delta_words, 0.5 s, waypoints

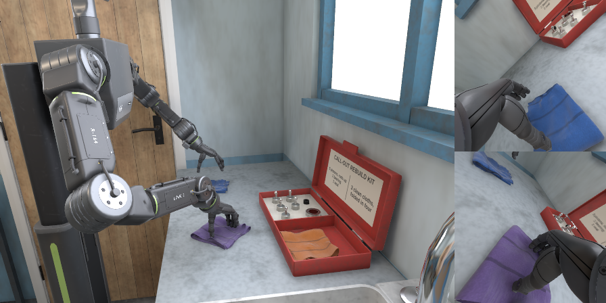R -43 498 834, 0 100 1, 67 -1 74, 66, tips 13 0 105, 18 79 105, 3 79 105, -10 79 102, -23 78 91. L -93 432 1199, 0 100 0, -99 0 -10, 81, tips 12 11 103, 18 -89 104, 3 -89 105, -11 -90 102, -23 -87 86. Base. Camera 514, -1 28 96, 100 5 0

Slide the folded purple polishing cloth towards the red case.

R right 16 down 1 near 96 cw 35 open 1t500499499i500500500m500500500r500500500l499502499 Lt500500500i500500500m500500500r500500500l500499500 B500500500
